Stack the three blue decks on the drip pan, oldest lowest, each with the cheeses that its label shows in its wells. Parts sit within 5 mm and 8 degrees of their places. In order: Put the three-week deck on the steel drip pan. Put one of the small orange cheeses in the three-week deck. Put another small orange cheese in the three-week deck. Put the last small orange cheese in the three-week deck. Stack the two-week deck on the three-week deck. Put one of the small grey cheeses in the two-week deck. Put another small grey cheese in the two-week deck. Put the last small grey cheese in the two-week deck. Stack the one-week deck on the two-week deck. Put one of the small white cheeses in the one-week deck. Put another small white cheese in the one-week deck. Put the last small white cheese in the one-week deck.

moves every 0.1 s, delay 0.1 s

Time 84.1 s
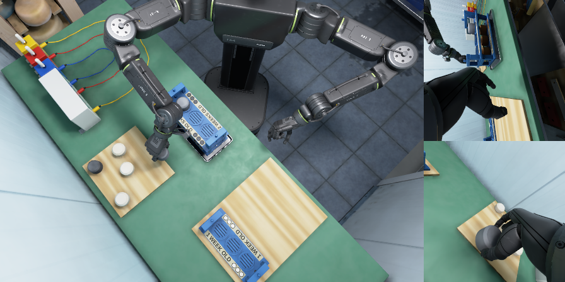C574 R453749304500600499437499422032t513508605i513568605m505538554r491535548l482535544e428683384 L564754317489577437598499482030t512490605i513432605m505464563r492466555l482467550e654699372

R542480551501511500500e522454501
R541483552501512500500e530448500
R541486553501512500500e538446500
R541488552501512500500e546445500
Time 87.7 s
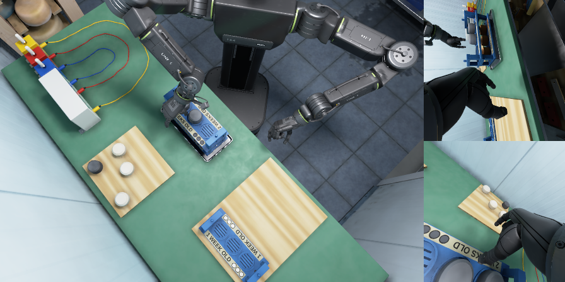C574 R465739331502600498417500444048t513498605i513580605m505537561r491534553l482534547e440654393 L564754317489577437598499482030t512490605i513432605m505464563r492466555l482467550e654699372

R438514473497501499500l500500501e459544511
R438515473497501499500l500500501e461550511
R438516473497500499500e465552511
R437516473497500499500l500500501e471552509
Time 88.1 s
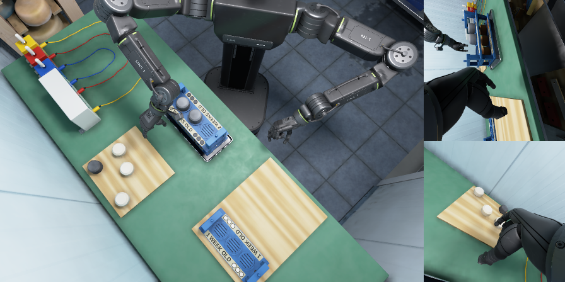C574 R445743322504600495417501444048t513498605i513580605m505536562r491534555l482533549e426667397 L564754317489577437598499482030t512490605i513432605m505464563r492466555l482467550e654699372

R437516473496500499500e478548507
R437516473496501499500e484545503
R438516473496501499500e490541499
R438516473497501499500
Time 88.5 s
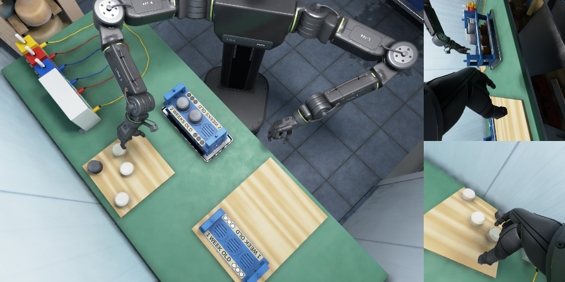C574 R425748313506600492417501444048t513498605i513580605m505536562r491534555l482533550e418683400 L564754317489577437598499482030t512490605i513432605m505464563r492466555l482467550e654699372

R438516473497501499500
R439515473497500499500
R440515473496500499500
R443515474496500499500
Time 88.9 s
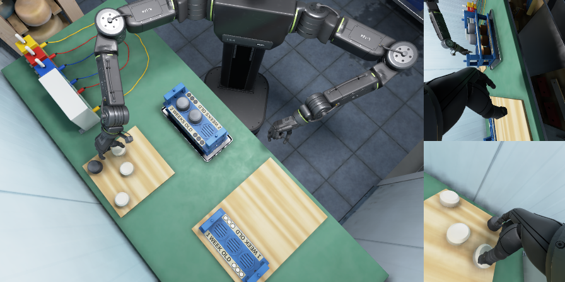C574 R404754304508599490417501445048t513498605i513580605m505536562r491534555l482533550e418692396 L564754317489577437598499482030t512490605i513432605m505464563r492466555l482467550e654699372

R449516477
R461516482497501500500
R475515488
R487511494
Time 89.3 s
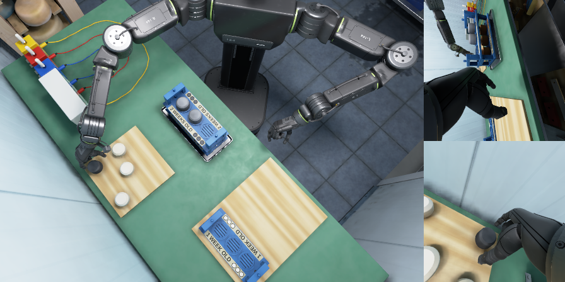C574 R386759297510599488417501445048t513498605i513580605m505536562r491534555l482533550e423700387 L564754317489577437598499482030t512490605i513432605m505464563r492466555l482467550e654699372

R495507498
hold
hold
hold
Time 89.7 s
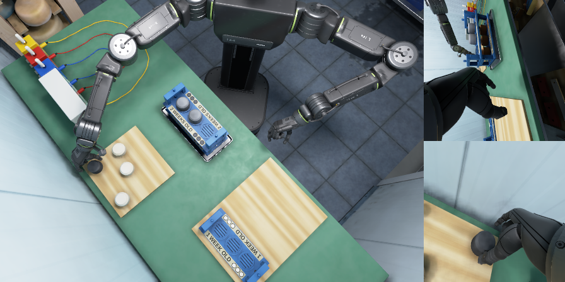C574 R383762295509599486416500445048t513498605i513580605m505536562r491534555l482533550e425703384 L564754317489577437598499482030t512490605i513432605m505464563r492466555l482467550e654699372

hold
hold
R501498501
R502498500
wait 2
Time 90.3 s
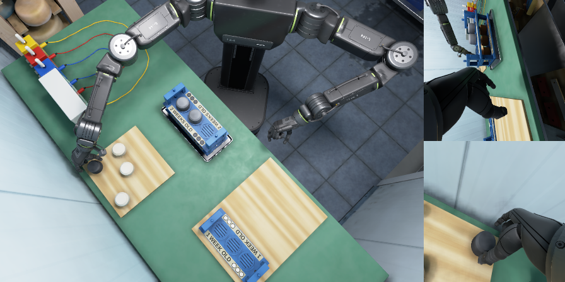C574 R383762295509599486416500445048t513498605i513580605m505536562r491534555l482533550e425703383 L564754317489577437598499482030t512490605i513432605m505464563r492466555l482467550e654699372

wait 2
R501502502t500504500i500494500
R502506502499499499500
R502513502t500504500i500494500
R501518502t500503500i500494500
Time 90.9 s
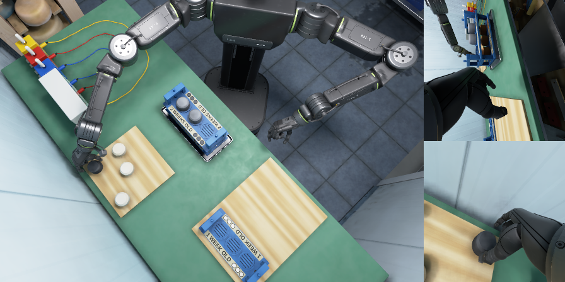C574 R383763295509599486416500445043t513501605i513576605m505536562r491534555l482533550e426704383 L564754317489577437598499482030t512490605i513432605m505464563r492466555l482467550e654699372

R501519502t500503500i500494500
R501515502t500503500i500494500
Rt500503500i500495500
Rt500503500i500495500
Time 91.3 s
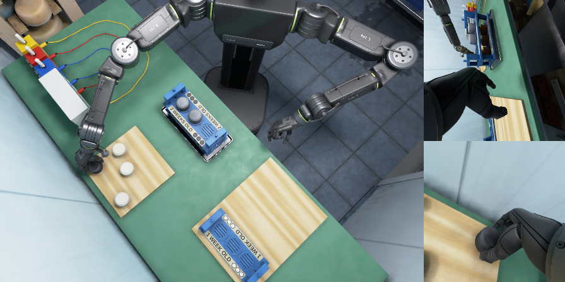C574 R383769295510598485417500445036t513504605i513569605m505536562r491534555l482533550e426707383 L564754317489577437598499482030t512490605i513432605m505464563r492466555l482467550e654699372

R501500501t500503500i500495500
Rt500502500i500497500
Rt500507500i500493499m500500498r500500498l500501498
Rm500500497l501500498
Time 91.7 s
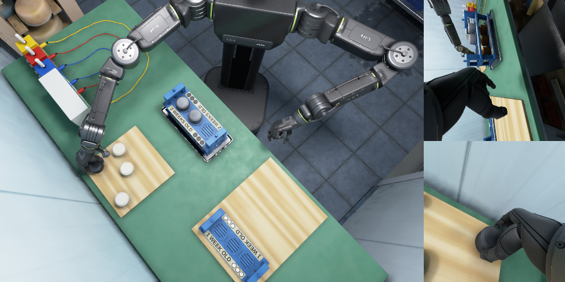C574 R383769295510598485417500445033t512505605i513566605m505536562r491534555l482533550e427708383 L564754317489577437598499482030t512490605i513432605m505464563r492466555l482467550e654699372

Rt501508500i501493499r500500497
Rt501509500i501493500m500500497l501500498
Rm500500497r500500498
Rr500500498l500500498
R501495502t500508500i500492499m500500497r500500498l500500498
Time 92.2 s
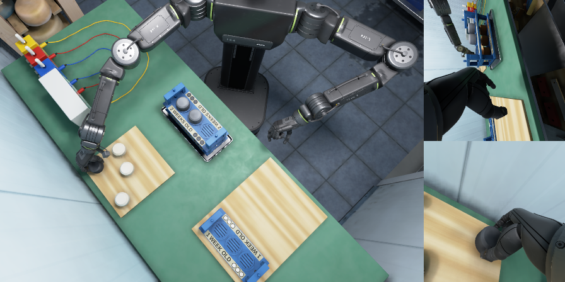C574 R383769295510598485417500445032t513506605i513566605m505536558r492534552l483533547e427708382 L564754317489577437598499482030t512490605i513432605m505464563r492466555l482467550e654699372

R502488502
R507477503500499500500m500501498r500501498l500501498e493482507
R515468506500498500500
R531465511500496500500
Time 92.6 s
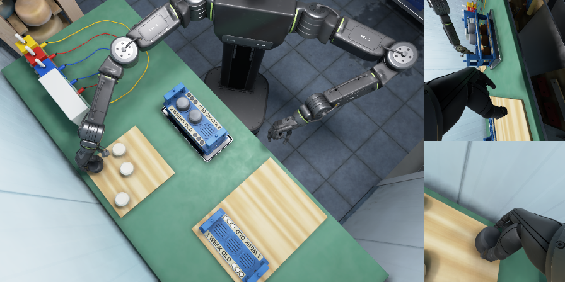C574 R384767295510598485417500444032t512506605i512565605m505536555r492534550l482533545e425706384 L564754317489577437598499482030t512490605i513432605m505464563r492466555l482467550e654699372

R545468515500494500500
R557473518500492500500r500501499
R562478520500491500500e486480526
R564482521500491499500e490482521
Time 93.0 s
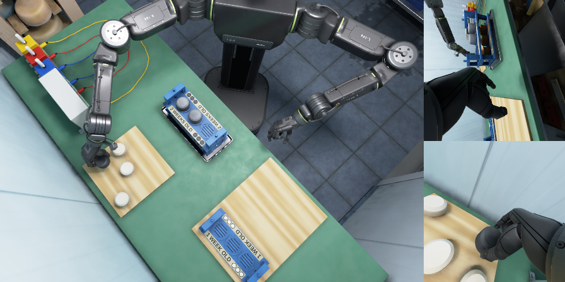C574 R394758298510598486419500441033t512506605i512565605m505537554r492535549l482534544e419696393 L564754317489577437598499482030t512490605i513432605m505464563r492466555l482467550e654699372

R565484521500491499500e493486516
R565485521501491499500
R565485520501491499500
R565485520501491499500
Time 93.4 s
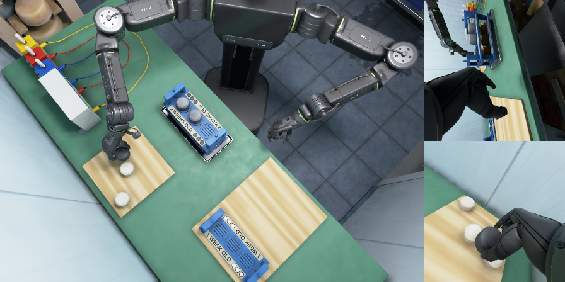C574 R417751304512598487426499432033t512506605i512565605m505537554r492535549l482534544e416691400 L564754317489577437598499482030t512490605i513432605m505464563r492466555l482467550e654699372

R565485520500491500500
R565485520500491500500e504490496
R565485520500491499500e506488493
R565485520501491499500e508486490
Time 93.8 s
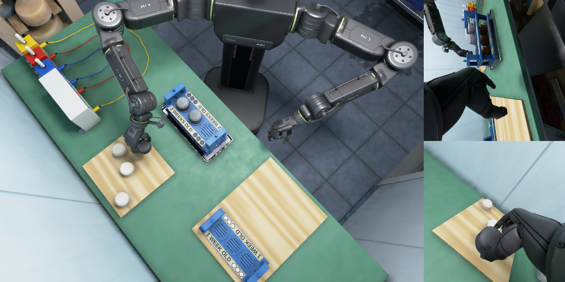C574 R438747310513598488433499426033t512506605i512565605m505537554r492535549l482534544e416689401 L564754317489577437598499482030t512490605i513432605m505464563r492466555l482467550e654699372

R565485521501491499500
R565485521501491500500
R565485520500491500500
R565485520500491500500e518485477
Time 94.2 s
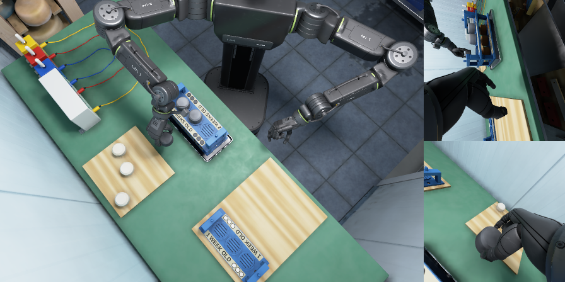C574 R459742316514598490441500419033t512506605i512565605m505537554r492535549l482534544e419685398 L564754317489577437598499482030t512490605i513432605m505464563r492466555l482467550e654699372

R565486520500491499500e523477476
R564489520500491499500e528472475
R560493519500491499500e532470476
R549505516501493500500e531476477
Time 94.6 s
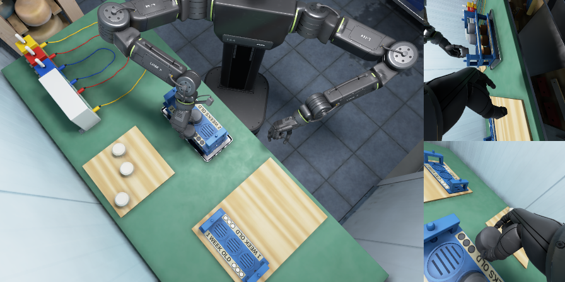C574 R481738322515598491449500414033t512506605i512565605m505537554r492535549l482534544e425678390 L564754317489577437598499482030t512490605i513432605m505464563r492466555l482467550e654699372

R535516512501495500500e525488479
R521523508e515500483
R510525504500498499500e508509487
R503522502t499508500i501492499l500501500
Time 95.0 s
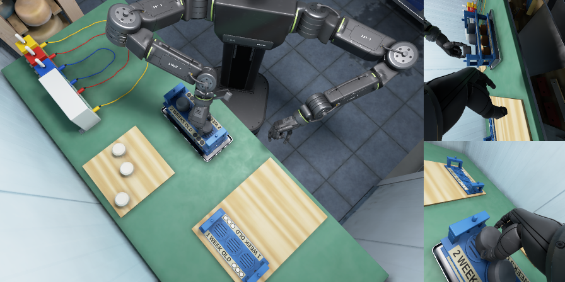C574 R495741326515599492455500411033t512506605i512565605m505537554r492535549l482534544e434672383 L564754317489577437598499482030t512490605i513432605m505464563r492466555l482467550e654699372

R500518502
R500511502
hold
hold
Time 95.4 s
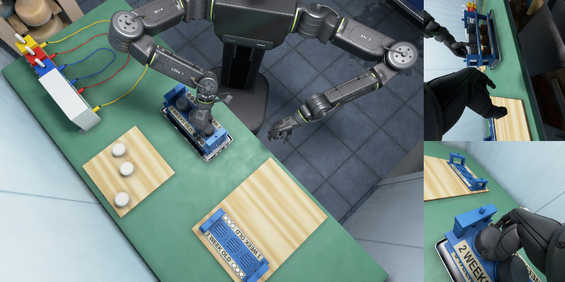C574 R496748326516598492456500410033t511506605i512565605m505537554r492535548l482535544e435676380 L564754317489577437598499482030t512490605i513432605m505464563r492466555l482467550e654699372

hold
R499500501t501504500i501496500
R499499501t500499500i500499500
R499496501i500501500
R500491501t500498500i500502500
R500482501t500498500i500502500
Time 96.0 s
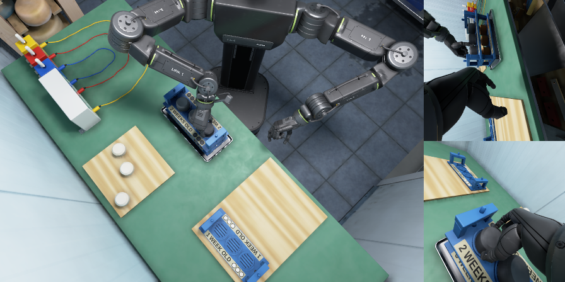C574 R496747326516598492456500410035t511504605i513566606m505537554r492535548l482535544e435676380 L564754317489577437598499482030t512490605i513432605m505464563r492466555l482467550e654699372

R500474501t500497500i500503500
R499474501t501493500i500511500m500500503r500499502l500500501
R499480501t501495500m500500505r500498503l500500502
R499488501t501498500m500500505r500499505l500498504
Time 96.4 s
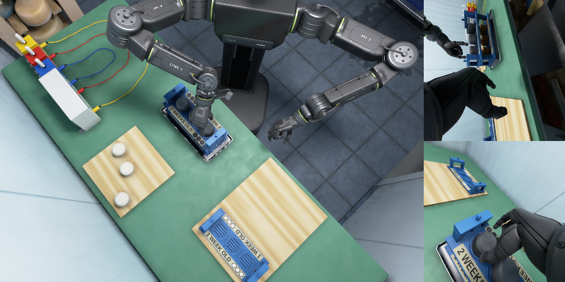C574 R496740326516598492456500410043t511500605i513574606m505537556r492535549l482535544e434673382 L564754317489577437598499482030t512490605i513432605m505464563r492466555l482467550e654699372

Rt501502500m500500505l500499503
Rr500500503
R500499501l500500501
Rr500500502l500500501
Rm500500501
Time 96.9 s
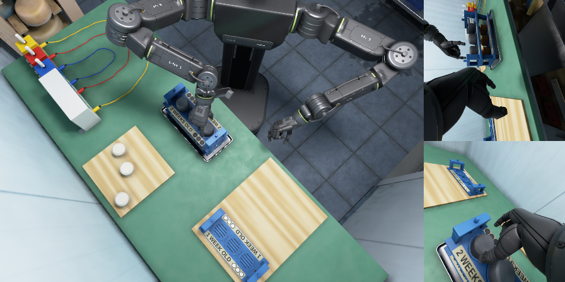C574 R496738326516598492456500410045t513500605i513578606m505537562r492534555l481534548e434672383 L564754317489577437598499482030t512490605i513432605m505464563r492466555l482467550e654699372

Rl501499502
hold
R498500501
hold
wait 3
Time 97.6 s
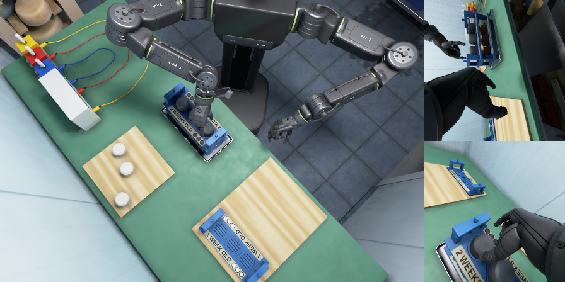C574 R495738326516598492456500410045t513500605i513578606m505537562r492534556l482533550e434672384 L564754317489577437598499482030t512490605i513432605m505464563r492466555l482467550e654699372

R500495501t500504500i500495500e503494501 L501499500
R502489500499498501500t500510500i500490500 L502499499
R508483495498493504500t500503500i500497500m500500499r500500499 L504499496
R514482490497488507500t500499500m500499500r500499500 L506499494
R520486484495484509500t500502500i500497500r500499500 L510498490
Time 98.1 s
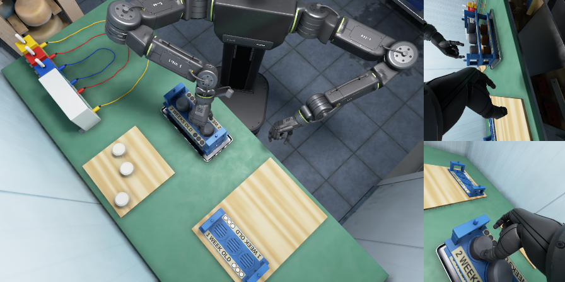C574 R496736326515599492458499409035t513507605i513571606m505537562r492534556l482533550e435670384 L565754316489577437598499482030t512490605i513432605m505464563r492466555l482467550e655699373

R523492482495481510500t500502500i500497500r500500501 L513498487
R525496481494479510500 L516497484
R525498481494479510500t500503500i500498500m500501500r500501500 L518497481
R525499481493479510500e520498486 L521496479
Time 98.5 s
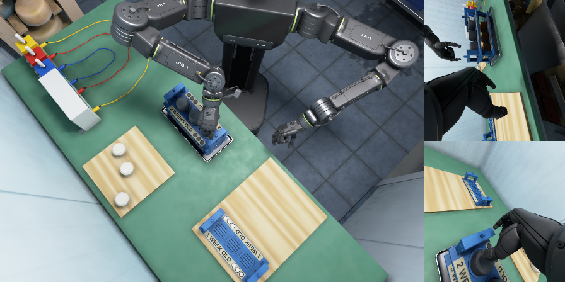C574 R503732320506599489477491403034t513507605i513570606m505536562r492533556l482533550e440667380 L569754312489577437598499482030t512490605i513432605m505464563r492466555l482467550e655698374

R525499481493479511500t500500499i500499500 L523496477
R525499481493479511500t500505499i500494499m500500499r500500498l500500499 L524496476
R525499481494479511500t500501500i500499500m500499500r500499500l500501500 L524496475
R524501481494478510500i500501500 L523496475
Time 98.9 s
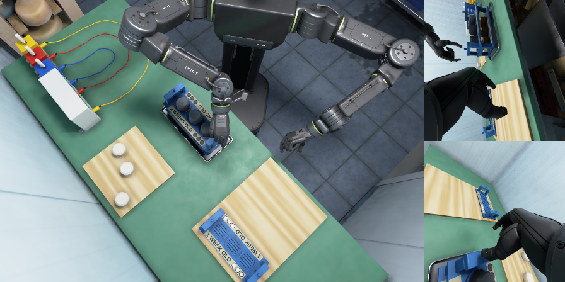C574 R511732312497598483503483402031t513509604i513568605m505537562r492534555l482533550e447667375 L576753304489577437598499482030t512490605i513432605m505464563r492466555l482467550e656699375

R524503481494478510500r500500501 L523497475
R524506481494478510500e520504487 L523496476499500500500
R524508481494479511500m500501500l500499500 L524496476
R524509482493479511500 L524496476
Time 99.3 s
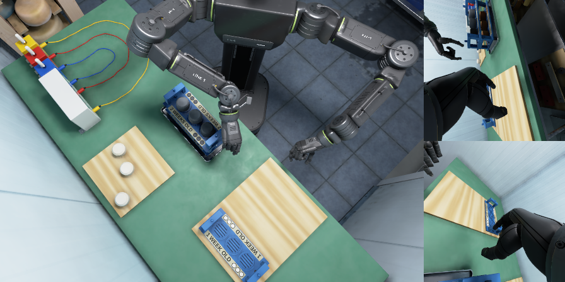C574 R519733305490596475529479407030t513510605i513568605m505536562r492534556l482533550e453668371 L584752296489577437598500482030t512490605i513432605m505464563r492466555l482467550e655700374

R524510482493479510500 L524496475
R524511482493479510500 L523496475
R523512481494479510500e515519486 L523496475
R523512481494479510500e512527485 L524496476e493499488
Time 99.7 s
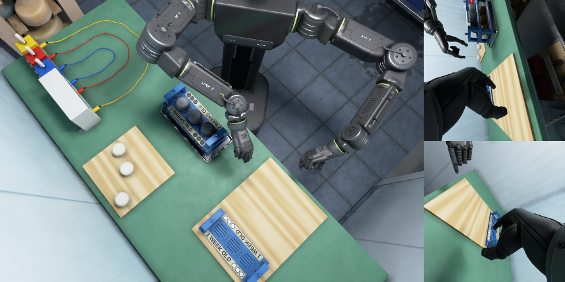C574 R527736298485593466553479418030t513510605i513568605m505537562r492534556l482532550e460670367 L592751287489577437598500482030t512490605i513432605m505464563r492466555l482467550e654701372

R523512481494479510500e512528485 L524496475
R523512481494479510500e514528486 L523496475
R523511481493479511500e518522488 L523496476
R523511482493478511500e521519489 L522496477
